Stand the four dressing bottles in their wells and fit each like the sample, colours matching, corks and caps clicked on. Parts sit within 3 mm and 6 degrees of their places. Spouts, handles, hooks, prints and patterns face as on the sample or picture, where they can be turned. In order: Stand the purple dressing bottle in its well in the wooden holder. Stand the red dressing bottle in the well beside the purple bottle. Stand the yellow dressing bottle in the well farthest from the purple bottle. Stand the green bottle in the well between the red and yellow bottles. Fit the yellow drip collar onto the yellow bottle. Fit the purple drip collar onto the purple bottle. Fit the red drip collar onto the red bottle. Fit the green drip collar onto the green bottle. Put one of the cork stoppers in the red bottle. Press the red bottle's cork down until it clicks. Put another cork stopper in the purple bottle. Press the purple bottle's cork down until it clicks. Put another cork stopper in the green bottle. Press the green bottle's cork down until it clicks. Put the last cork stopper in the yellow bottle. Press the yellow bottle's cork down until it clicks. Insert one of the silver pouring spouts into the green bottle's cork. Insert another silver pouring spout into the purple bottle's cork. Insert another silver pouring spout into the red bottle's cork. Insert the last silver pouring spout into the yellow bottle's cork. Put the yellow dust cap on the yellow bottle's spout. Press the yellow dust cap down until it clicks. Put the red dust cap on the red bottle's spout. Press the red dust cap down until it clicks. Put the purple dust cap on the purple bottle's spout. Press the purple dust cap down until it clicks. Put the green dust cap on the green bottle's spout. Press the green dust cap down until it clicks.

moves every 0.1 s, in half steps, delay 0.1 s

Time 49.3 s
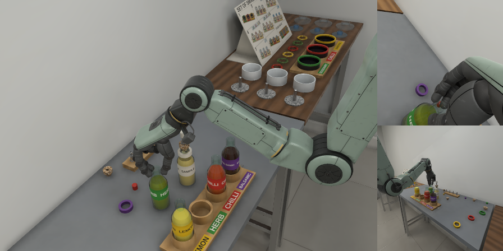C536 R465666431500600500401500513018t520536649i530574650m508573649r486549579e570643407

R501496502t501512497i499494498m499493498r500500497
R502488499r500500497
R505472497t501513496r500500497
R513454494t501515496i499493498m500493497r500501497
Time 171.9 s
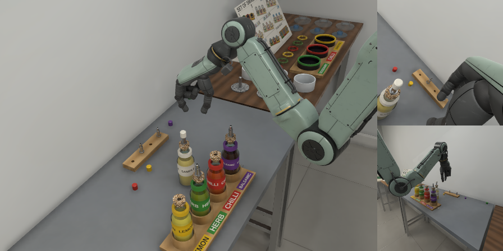C536 R491646475500600499404500527021t520528649i520584650m508552589r487549580e570640423

R437552563
R440554564501500502500
R441556563
R444560563
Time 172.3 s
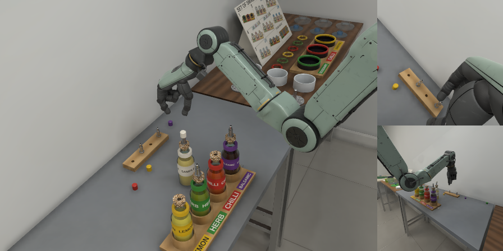C536 R477657489501600499404501527021t520528649i520584650m508552590r487549580e562636431

R446562562502498503500
R451562559
R457562554504498502500
R469554543
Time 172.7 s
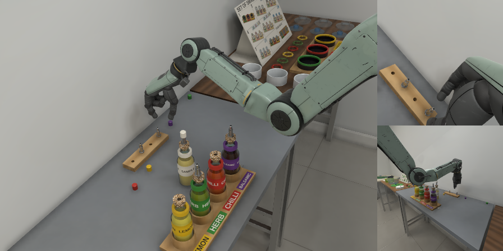C536 R464670502501600499403501526021t520528649i520584650m508552590r487549580e554629440

R479540529
R491524516
R499510506
hold
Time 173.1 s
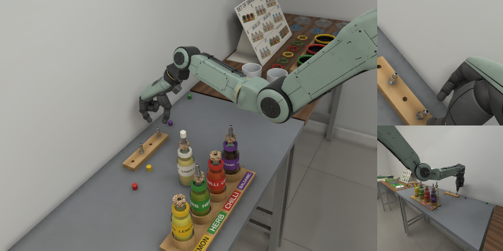C536 R459679509501600500403501525021t520528649i520584650m508552590r487549580e549624445

hold
hold
hold
R499514496t500502500i500497500
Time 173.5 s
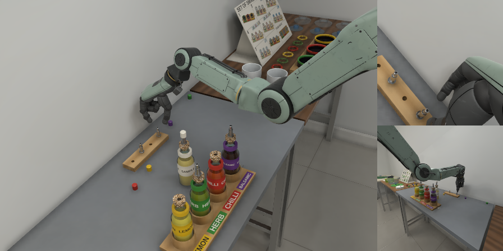C536 R459679509500600500403500525021t520528649i520584650m508552590r487549580e550625445

R499528491t500505500i500495500
R499536488i500495500
R498536494t500504500i500495500
R499534496t500504500i501495500
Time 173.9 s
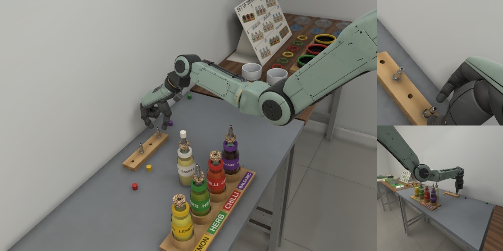C536 R459686507500600500403500525013t520533649i520579650m508552590r487549580e550625444

R499526498i501495500
R500516500t500504500i501495500
R500508500t499504500i500495500
Rt499504500i500495500
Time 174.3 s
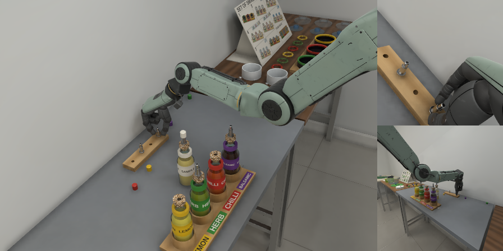C536 R459690507500600500403500525007t520537649i521573650m508552590r487549580e550625444

Rt500504500i500495500
Rt500504500i500495500
Rt500504500
Rt501504499i501495498m500500499r500500499
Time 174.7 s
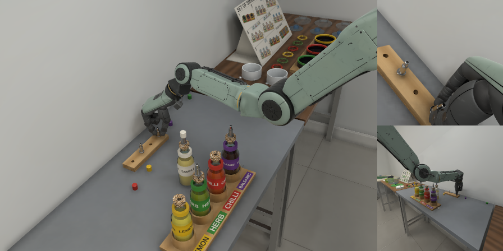C536 R459690507500600500403500525001t519540649i521569651m508553590r487549580e550625444

Rt501508497i502491496m500500496r500500497
Rt501512496i502487495r500500496
R500494500i502488496m500500496
R500486500t502512496m500500496r500500497
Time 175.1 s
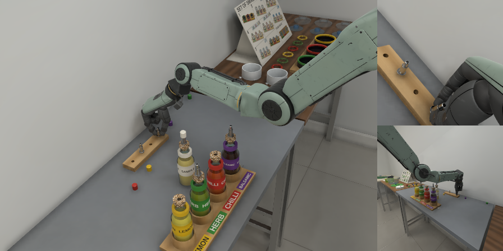C536 R459690507500600500403500525000t519541648i522567650m508553586r487549576e550625444

R500480500m500500496r500500497
R503476498m500500496r500500497
R511464492m500500496r500501497
R521454485497498500500m500500496r500501497
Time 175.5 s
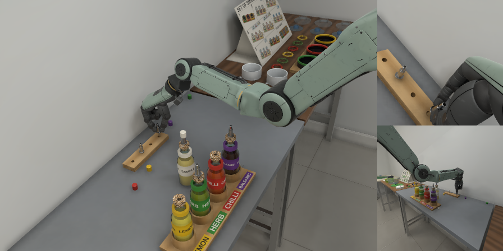C536 R459685507500600501403500525000t518542648i522567650m508553581r487549573e550626443

R535446470497496500500
R546440458500496500500m500501497r500501497
R554438448500494500500
R558436443499494498500
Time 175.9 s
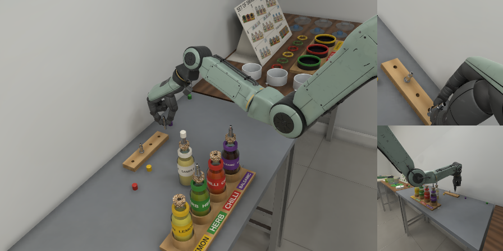C536 R469671498499600501402499522000t518542648i522567650m508554577r487550569e559633436

R559438437498494497500t504511497r500501498
R558442433498492497500
R557444428497492500500
R556446427497492500500
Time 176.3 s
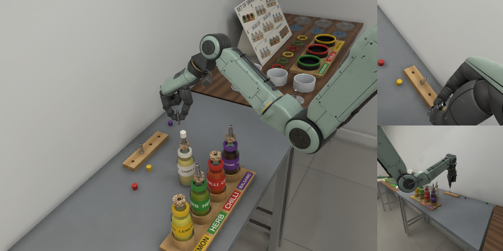C536 R480659486499600501402499518000t519542648i522567650m508554576r487551567e565637429

R554448423498492497500
R552452420498490497500
R548456415499490498500
R546460412497492500500
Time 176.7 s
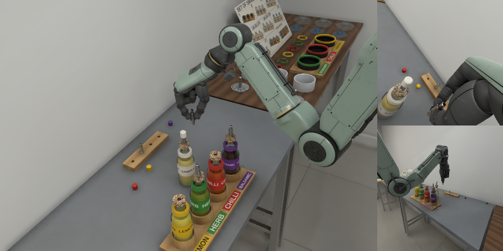C536 R494647466499600502401499511000t519542648i522567650m508554576r487551567e574642419

R546464409496492498500
R544472406498492497500
R538488408498492497500
R530504411497494500500
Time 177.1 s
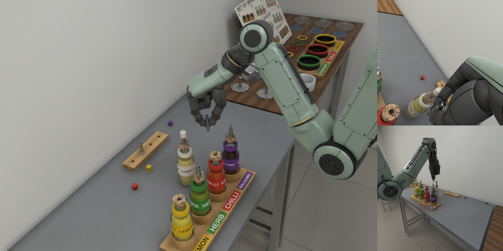C536 R502641448499600501400499506000t519542648i522567650m508554576r487551567e579644413

R519518433497496500500
R509530464499496498500
R502526486
hold
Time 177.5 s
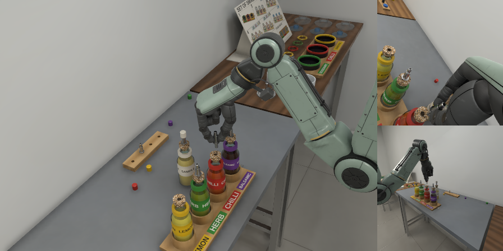C536 R506645436500600501400500503000t519542648i522567650m508554576r487551567e588646404

R500502500497500500500
hold
hold
R499506498500500503500
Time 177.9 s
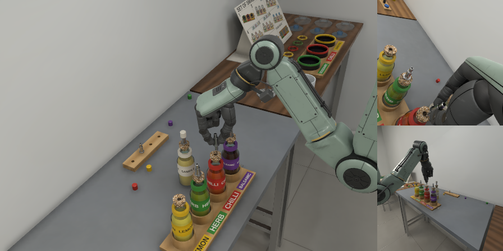C536 R506646436500600500400500503000t519542648i522567650m508554576r487551567e589646403

R497512495500500507500
R497514495502500506500
R499512496
R499508498
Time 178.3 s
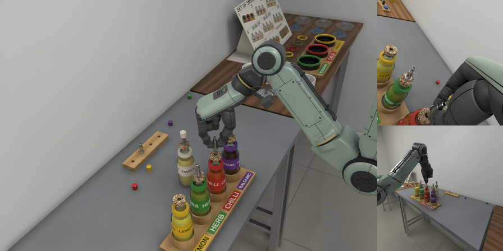C536 R505649435497600500400497503000t519542648i522567650m508554576r487551567e592646401

R498508501
R500508500
R500508500
hold
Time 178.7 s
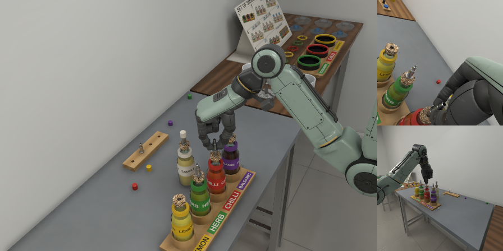C536 R505650435497600500400497503000t519542648i522567650m508554576r487551567e593646400

R500504500
R500504500
hold
hold
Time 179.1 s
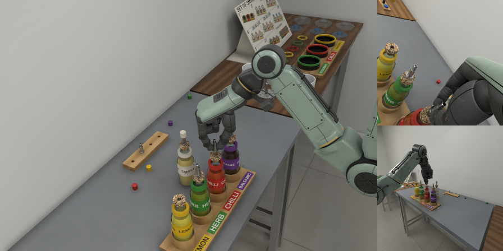C536 R505650435497600500400497503000t519542648i522567650m508554576r487551567e593646400

R500506500
R500508500
R500512500
R500516500
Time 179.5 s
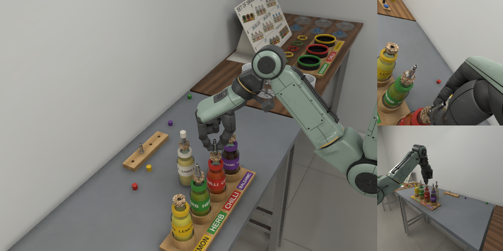C536 R505651435497600500400497503000t520542648i522567650m508554576r487551567e594646400

R500518500
R500520500
R500524500
R500524500
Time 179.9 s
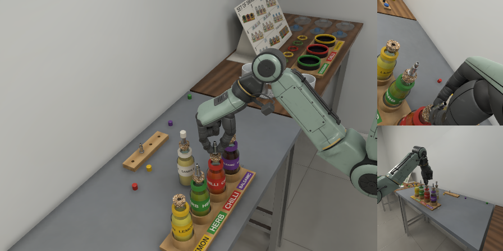C536 R505653435496600500400496503000t520542648i522567650m508554576r487551567e595646399

R500522500
R500518500
R500518500
Rt501512497i502488496
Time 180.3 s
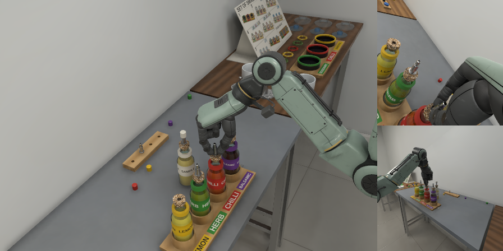C536 R505654435496600501400496503000t520542648i522567650m508554576r487551567e596646398

hold
hold
R500510500t501508498i501492498
R500502500t500502499i500498499
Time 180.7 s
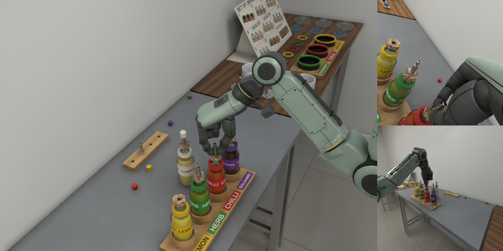C536 R505654435496600500400496503000t520541648i522567650m508554576r487551567e596646398

R500500500t500499500i500500499
Ri500501500
Rt500499500i500501500
Ri500501500
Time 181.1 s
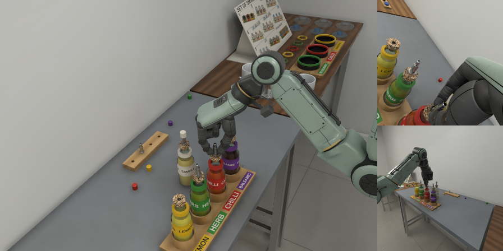C536 R505654435497600500400497503002t520540648i522569650m508554576r487551567e596646398

hold
R499486498t501497500i500504500
R500468500t500493500i498510500m500501504r500498505
R495446503t500490500i498512500m500500506r500497507
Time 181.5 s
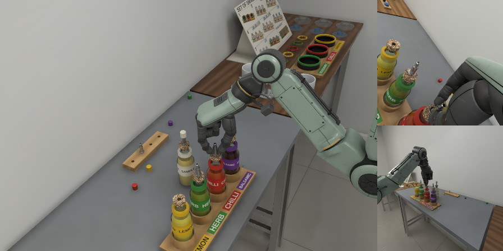C536 R505652435497600500400497503006t520537648i522571650m508554576r487551567e595646399

R490430507t499491500i498511500m500497507r500498509
R473438524t500495500m500499507r500499507
R451458542499498498500m499501504r500500505
R432482557m499501504r500500503
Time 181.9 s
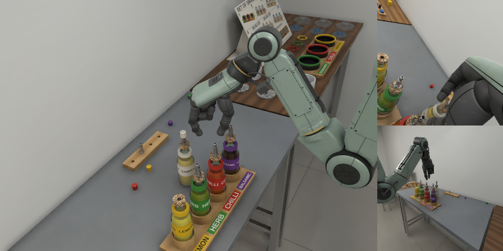C536 R501639439497600501400497503021t519528648i520584650m508552585r487548577e584645407

R424502565500498497500
R422516567500500497500
R422526567m500500502
R425534564500500500500
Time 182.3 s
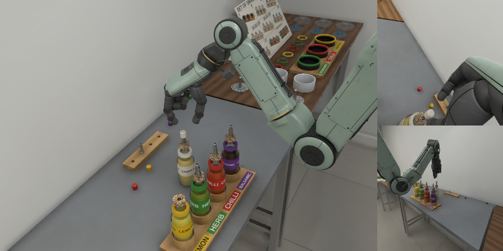C536 R485640453499600500400499502022t519528648i520585650m508553588r487548579e568641419

R427540563502500499500
R427544563
R430548564
R433554561502502503500
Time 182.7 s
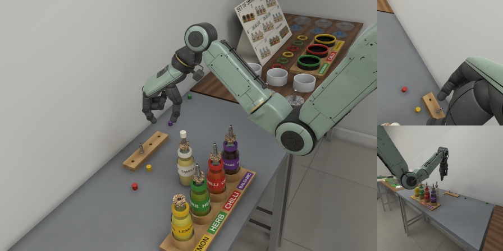C536 R468649467501600499400501502022t519528648i520585650m508553589r487548579e558636427

R435558560
R438564558502504503500
R441568556
R448574548
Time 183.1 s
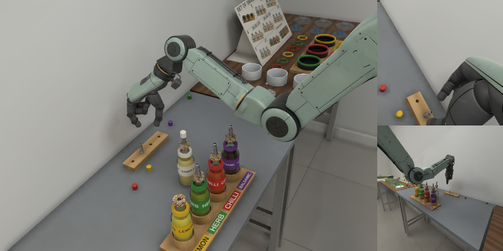C536 R454661480501600499400501503022t519528648i520585650m508553589r487548579e550630434

R455578541501504502500
R472568527
R488552514
R495532503
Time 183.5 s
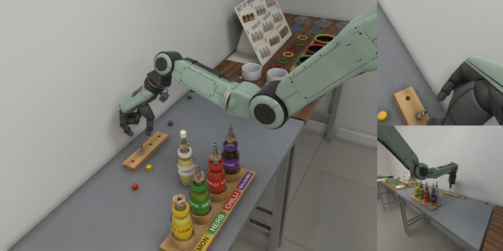C536 R446676488501600499400501505022t519528648i520585650m508553589r487548579e543624439

R500512500
hold
hold
R501514494i500499500
